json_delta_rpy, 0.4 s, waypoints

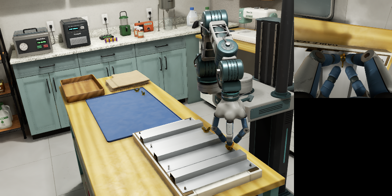R 379 373 85, 0 0 -100, 61 79 0, 22, tips 0 -21 157, 21 0 157, 0 21 157, -20 0 157. Base. Camera 953 1156 650, -30 -88 -37, -93 36 -9

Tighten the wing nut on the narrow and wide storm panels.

{"arm": {"position": {"x": 1.0, "y": -0.2, "z": -0.1}, "rotation": {"roll": 0.1, "pitch": 0.0, "yaw": 52.2}, "thumb": {"thumb_x": 0.0, "thumb_y": -0.5, "thumb_z": -0.3}, "index": {"index_x": -0.1, "index_y": 0.0, "index_z": 0.1}, "middle": {"middle_x": 0.0, "middle_y": -0.2, "middle_z": -0.2}}}
